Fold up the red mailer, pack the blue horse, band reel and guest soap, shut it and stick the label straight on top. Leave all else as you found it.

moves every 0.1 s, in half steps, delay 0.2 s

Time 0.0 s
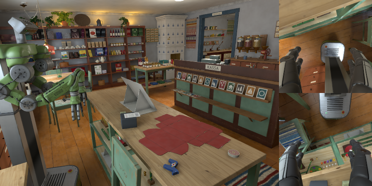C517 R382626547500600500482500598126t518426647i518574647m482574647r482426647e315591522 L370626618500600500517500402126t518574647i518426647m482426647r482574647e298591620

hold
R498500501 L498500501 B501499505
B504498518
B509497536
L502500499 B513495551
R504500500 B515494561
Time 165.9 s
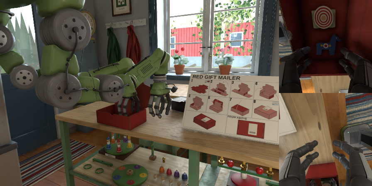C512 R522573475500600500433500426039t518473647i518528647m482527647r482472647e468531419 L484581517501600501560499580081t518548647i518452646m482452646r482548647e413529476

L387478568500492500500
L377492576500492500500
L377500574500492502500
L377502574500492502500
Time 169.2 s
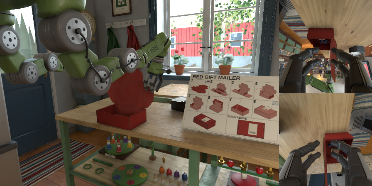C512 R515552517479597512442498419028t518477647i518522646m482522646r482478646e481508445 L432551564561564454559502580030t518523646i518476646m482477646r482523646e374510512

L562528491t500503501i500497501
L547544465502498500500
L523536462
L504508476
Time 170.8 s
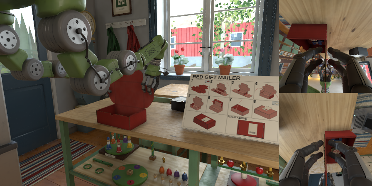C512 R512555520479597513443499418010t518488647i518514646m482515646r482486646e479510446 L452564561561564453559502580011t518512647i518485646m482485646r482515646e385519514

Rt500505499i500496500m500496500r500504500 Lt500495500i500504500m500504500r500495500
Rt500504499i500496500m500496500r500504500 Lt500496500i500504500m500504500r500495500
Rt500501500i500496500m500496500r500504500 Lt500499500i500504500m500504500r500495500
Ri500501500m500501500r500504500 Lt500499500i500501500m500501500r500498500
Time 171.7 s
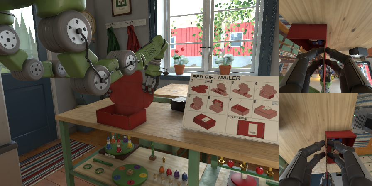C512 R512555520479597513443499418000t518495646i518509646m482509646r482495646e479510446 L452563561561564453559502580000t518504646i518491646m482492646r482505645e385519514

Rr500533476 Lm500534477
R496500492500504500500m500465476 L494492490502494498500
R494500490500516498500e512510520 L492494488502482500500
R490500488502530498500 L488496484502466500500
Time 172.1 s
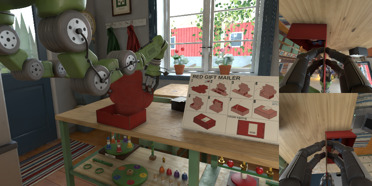C512 R512555520479597513443499418000t518496646i518508646m482508646r482495645e479510446 L452563561561564453559502581000t518504646i518492646m482492645r482505645e385519514

R486502484502540498500 L484500476502454498500
R482502484504548498500 L486502472502446496500
R482502486504554498500 L490502472502440496500
R482504490504556500500 L494502472504438496500
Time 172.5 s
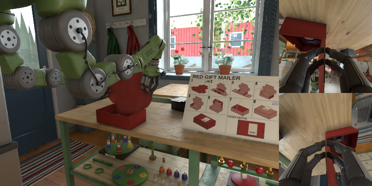C512 R510555519485597519422501437000t518495646i518508646m482508645r482495645e475515442 L451563559573565477531500595000t518504646i518492645m482492645r482504645e378534498

R482504494506556500500 L498502472504438496500
R480504496506556500500 L502502472502438494500
R478504496506556500500 L504502472502440492500
R476504496508556500500 L506504470504440492500
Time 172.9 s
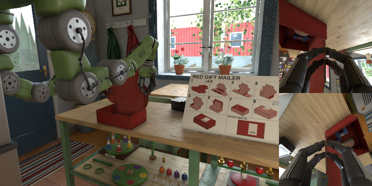C512 R508555518494596526405503469000t518495646i518508646m482508645r482495645e471519437 L450563555577564509491497600000t518504646i518492645m482492645r482505645e373544481

R476506496510556500500 L508504470504438492500
R474506496510556500500 L510506470504440492500
R474506496510556500500 L512506472504442490500
R474508496512552500500 L514508474504446488500
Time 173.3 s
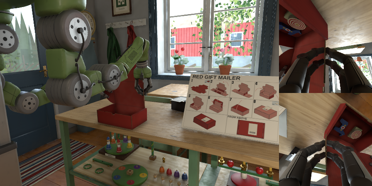C512 R503555518508595531401504515000t518495646i518508646m482508645r482495645e463523431 L451564551566559547444496583000t518504646i518492645m482492645r482505645e367552458

R476510494514548500500 L514508474506452488500
R476512492518544498500 L512510474510456484500
R474514488522536494500 L508514474514462482500
R474520480528526490500 L504518474520472478500
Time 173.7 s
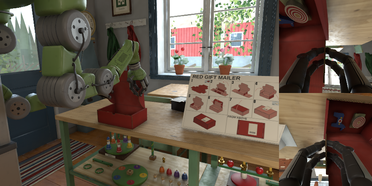C512 R500556518519592534411501546000t518495646i518508646m482508645r482495645e458526428 L453564548550552569420498560000t518504646i518492645m482492645r482505645e365554452

R476528472534514485500 L498522476530484476500
R478534468536504481500 L494526478534496477500
R480534470532500478500r500532477 L492528480532500478500
R486530476526496480500 L494526484528504484500
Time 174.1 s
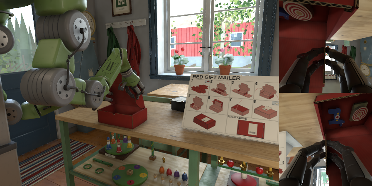C512 R496560514533581548420496560000t518496646i518508646m482508645r482495645e451535415 L452568544544532584411503545000t518504646i518492645m482492645r482505645e360558447

R494522482512488482500 L496518490520512494500
R500514488502480484500 L494510498512520504500
R504508492496476486500e508530520 L492506502510524512500
R504504492494480488500 L492502502508520512500
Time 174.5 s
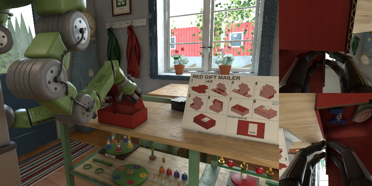C512 R494563510539569561417499555000t518496646i518508646m482507645r482495645e445543400 L451571542551513585414502551000t518504646i518492645m482493645r482505645e353562443

R502502496496488492500 L494500500506510506500
hold
hold
R498504496t500521487i500468480m500470481r500529481 L500504496
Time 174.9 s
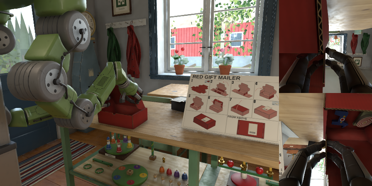C512 R495563510537568563411506546000t518496646i518508646m482507645r482495645e445547399 L450571542559512580420494560000t518504646i518492645m482492645r482505645e351560440

R496504496t500509496i500486494m500486494r500513494 L500506496
R496502496t500499500i500500501m500500501r500500501 L500508496
R496500494t500499500i500501500m500501500r500499500 L500510496
Rt500499499i500502499m500502499r500499499 L500510496
R496498494t500499499i500502499m500502499r500499499 L498510496
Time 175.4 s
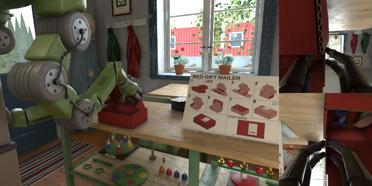C512 R495564510537568563411506545000t518494646i518508646m482508646r482493646e445547399 L450571542559512580420494560000t518504646i518492645m482492645r482505645e351561441

Rt500496499i500504499m500504499r500497499 L498512496
R496496494t500487500i500510500m500510500r500489500 L498514496
R490488484500504500500t500483501i500515501m500516501r500484501
R484476474500508500500t500481501i500518501m500519501r500481501 Lr500468479
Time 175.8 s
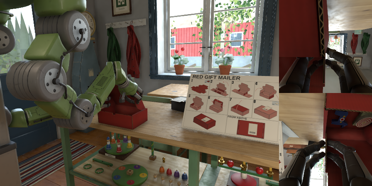C512 R495563509537568564411506545004t518492646i518511646m482510645r482491646e445547398 L450572542559512580420494560000t518504646i518492645m482492645r482505645e352561441

R478470468500518500500t500484501i500517501m500518501r500483501
R483470466500528500500t500490500i500511500m500511500r500488500
R513478460500538500500
R547488457496538502500i500502500
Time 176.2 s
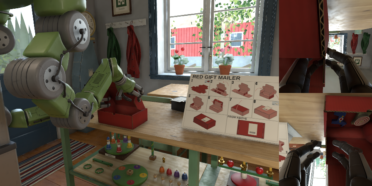C512 R492558504541568561414506551042t518471647i518529647m482529646r482472647e444545395 L450572542559512580420494560000t518504646i518492645m482493645r482505645e352561441

R554486473484516506500
R548476493474494510500e533476587
R542468505466478511500e548472607
R536464511462468511500e560468617
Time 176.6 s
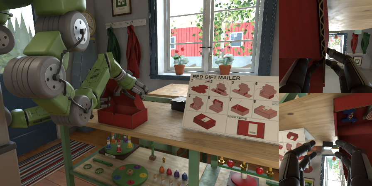C512 R499554497552571548427507568053t518466646i518534647m482534646r482466647e445543398 L450572542559512580420494560000t518504646i518492645m482493645r482505645e352561441

R530462510462462511500e566460613
R526464510464458509500
R522472510472454504500
R516476508480454502500
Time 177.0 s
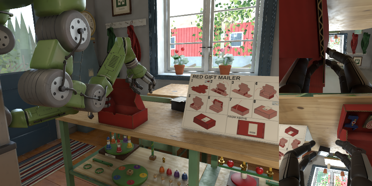C512 R507547499536586537414516548053t518466646i518535647m482534646r482466647e454536416 L450572542559512580420494560000t518504646i518492645m482493645r482505645e352561441

R512480508486452500500
R508482508490452500500
R508484508490450500500
R506484508490450500500
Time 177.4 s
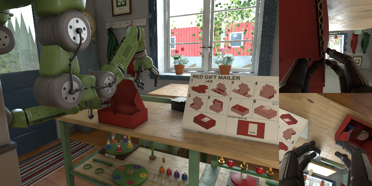C512 R511541502523592532403520513053t518466646i518535647m482534646r482466647e462527425 L450572542559512580420494560000t518504646i518492645m482493645r482505645e352561441

R504486510490450500500
R502488512490448498500
R500488512490448498500
R496490512490446498500
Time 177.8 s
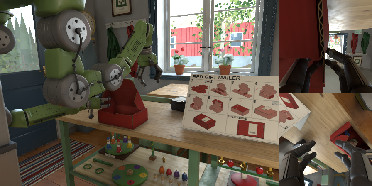C512 R513538504511595531405519474053t518466646i518535647m482534646r482466647e467521429 L450572542559512580420494560000t518504646i518492645m482493645r482505645e352561441

R494492512490446498500e529458542 Le520504514
R490494512490448498500e525454542 Le520506514
R486496514490448498500e521456544 Le520506516
R484500514490450498500e521466546 Le520506516
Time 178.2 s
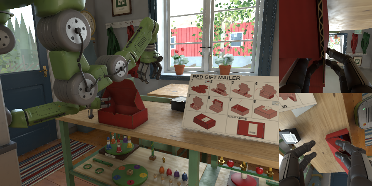C512 R513535508501597525423517438053t518466646i518535647m482534646r482466647e472513434 L450572542559512580420494560000t518504646i518492645m482493645r482505645e352561441

R488500508494470498500
R494500498498490498500
hold
hold
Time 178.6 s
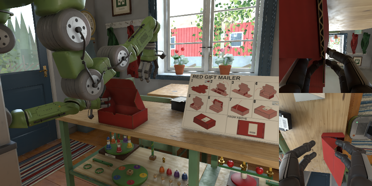C512 R511534511495598518448513416053t518466646i518535647m482534646r482466647e473506438 L450572542559512580420495560000t518504646i518492645m482492645r482505645e351562441

R464500519
R427500543498500496500
R407500553494500494500
R401502555494502494500
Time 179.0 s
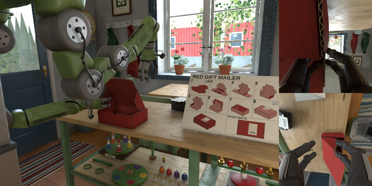C512 R508534512495598518448513416053t518466646i518535647m482534646r482466647e472506439 L450572542559512580420494560000t518504646i518492645m482493645r482505645e352562441

R399502556494502494500
R397504554492500492500
R399504548494500494500
R405504543496502496500
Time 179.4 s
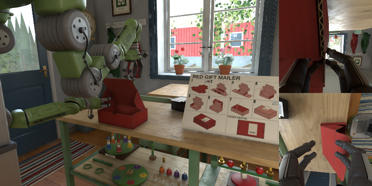C512 R486534526500599513448511415053t518466646i518535647m482534646r482466647e460503449 L450572542559512580420495560000t518504646i518492645m482493645r482505645e352562441

R413506537496502496500
R422510529496500498500
R444520499
R464532471
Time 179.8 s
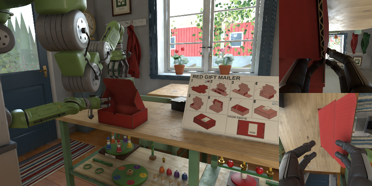C512 R467535536505600508448509415053t518466646i518535647m482534646r482466647e451500457 L450572542559512580420495560000t518504646i518492645m482492645r482505645e352562441

R477544460
R483552464
R488562476498500500500m500501501e504550508
R494572486 Li500536475r500469479
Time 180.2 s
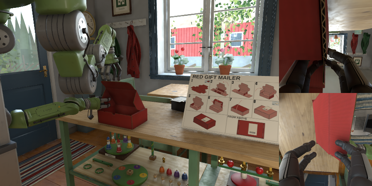C512 R460541533504600508448509415051t518466646i518533646m482534646r482466647e449504453 L450573542559512580420494560000t518504646i518492646m482493645r482505645e351562440

R500572496510500492500i500504501m500503501 Le522492516
R504554500520500488500i500505501 L500502498498500502500
R498518490510500494500
R494482482494500504500i500502501
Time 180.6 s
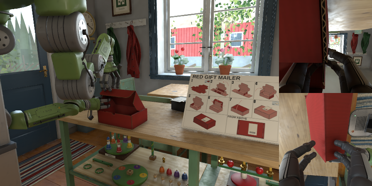C512 R459553532507599512448514416052t518466646i518533646m482534647r482466647e447519447 L450573543559511580420494560000t518504646i518492646m482493645r482505645e351562440

R494462484488500508500m500499500 L500506494
R498462488488500508500i500500501
R500476492492500506500i500498500m500498500
Rm500499500
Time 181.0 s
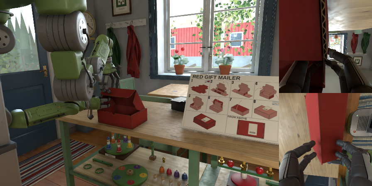C512 R458550530505600508448510415056t518466646i518537647m482536647r482466647e448512449 L450572543559512580420494560000t518504646i518492646m482493645r482505645e352561441

Ri500497500
R498500494i500497500
Lt500481489i500529483m500527485r500476486
L500506494t500493497i500511495m500510496r500491496
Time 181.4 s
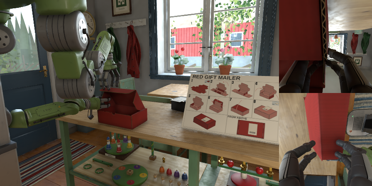C512 R458547529503600506448507415055t518466646i518536647m482535647r482466647e448510449 L450572543559512580420494560000t518504646i518492646m482493645r482505645e351561441

Ri500498499 L498504492t500501500i500499500m500499500r500500501
Lt500501500i500499500r500501500
L498502492t500501499i500499499m500499499r500501499
Lt500502499i500499499m500499499r500502499
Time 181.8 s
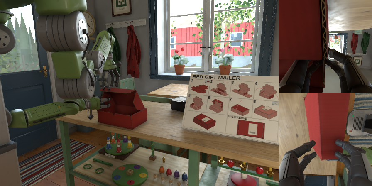C512 R458547529503600506448507415052t518466646i518534647m482535647r482466647e448510449 L449572542559512580420494560000t518506646i518490646m482491646r482507646e351561440

Ri500501500 L500500492t500507500i500495500m500495500r500505500
L500498492t500514501i500487501m500486501r500513501
L496498488i500489501m500488501
L482498470500492500500i500494500m500493501
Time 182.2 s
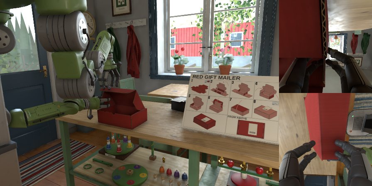C512 R458547529503600506448507415051t518466646i518533646m482535647r482466647e448510449 L449572542559512580420494560005t518509646i518488646m482489645r482509645e351561440

L467496447500482500500i500499500
L459494433500468500500
L455492435500456500500
L444486471500456498500
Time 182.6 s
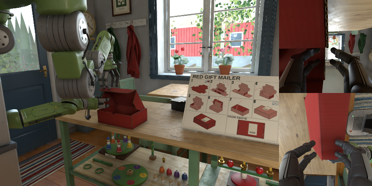C512 R458547529503600506448507415052t518466646i518534646m482534647r482466647e448510449 L444571535552513584415494553026t518521647i518478647m482478646r482520646e343561438

L438484513498462500500
L449480533482478502500
L467476534464494501500
L482476530454504503500
